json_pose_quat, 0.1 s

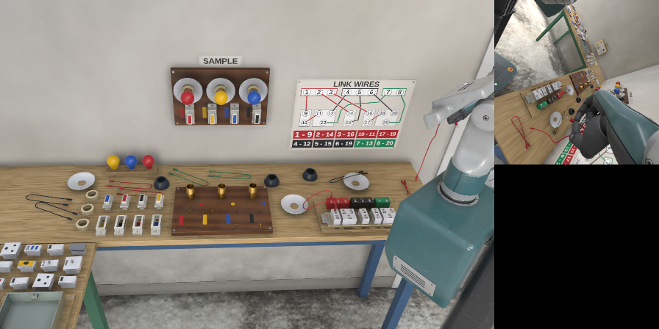R 276 -445 1208, 34 -8 -94, 24 97 0, 0, tips 18 38 106, 19 52 108, 7 45 62, -10 43 56, -22 42 50. Base. Camera -174 769 1916, 59 -51 -63, -63 -77 3
{"arm": {"position": [0.276, -0.445, 1.208], "rotation": [0.176, 0.121, 0.977, -0.022], "gripper": 0.000, "thumb": [0.018, 0.038, 0.106], "index": [0.019, 0.052, 0.108], "middle": [0.007, 0.045, 0.062], "ring": [-0.010, 0.043, 0.056], "little": [-0.022, 0.042, 0.050]}, "base": [0.000, 0.000, 0.000]}

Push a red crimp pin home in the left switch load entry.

{"arm": {"position": [0.284, -0.438, 1.207], "rotation": [0.177, 0.117, 0.977, -0.020], "thumb": [0.020, 0.052, 0.098], "index": [0.022, 0.039, 0.099], "middle": [0.007, 0.046, 0.062], "ring": [-0.011, 0.044, 0.055]}}
